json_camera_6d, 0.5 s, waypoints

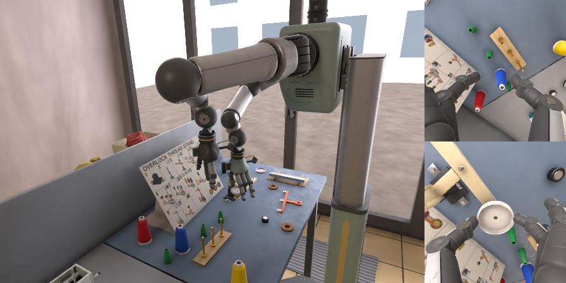R 111 203 1206, 3 94 33, 47 27 -84, 52, tips 0 -35 145, 23 78 144, 0 35 146, -23 79 145. L -8 138 989, 6 94 33, 24 31 -92, 46, tips 0 32 144, 23 -103 129, 0 -31 146, -23 -100 132. Base. Camera 701, -5 -94 -33
{"right": {"position": [0.111, 0.203, 1.206], "rotation": [0.881, -0.181, 0.438, 0.473, 0.274, -0.837], "gripper": 0.052, "thumb": [0.000, -0.035, 0.145], "index": [0.023, 0.078, 0.144], "middle": [0.000, 0.035, 0.146], "ring": [-0.023, 0.079, 0.145]}, "left": {"position": [-0.008, 0.138, 0.989], "rotation": [0.970, -0.130, 0.205, 0.236, 0.308, -0.922], "gripper": 0.046, "thumb": [0.000, 0.032, 0.144], "index": [0.023, -0.103, 0.129], "middle": [0.000, -0.031, 0.146], "ring": [-0.023, -0.100, 0.132]}, "base": [0.000, 0.000, 0.000]}

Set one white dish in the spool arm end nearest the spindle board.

{"right": {"position": [0.112, 0.216, 1.211], "rotation": [0.880, -0.182, 0.438, 0.474, 0.279, -0.835], "gripper": 0.038, "thumb": [0.000, -0.022, 0.142], "index": [0.023, 0.078, 0.144], "middle": [0.000, 0.013, 0.141], "ring": [-0.023, 0.079, 0.145]}, "left": {"position": [-0.008, 0.138, 0.989], "rotation": [0.970, -0.130, 0.205, 0.236, 0.308, -0.922], "gripper": 0.046, "thumb": [0.000, 0.032, 0.144], "index": [0.023, -0.103, 0.129], "middle": [0.000, -0.031, 0.146], "ring": [-0.023, -0.104, 0.128]}, "base": [0.000, 0.000, 0.000]}
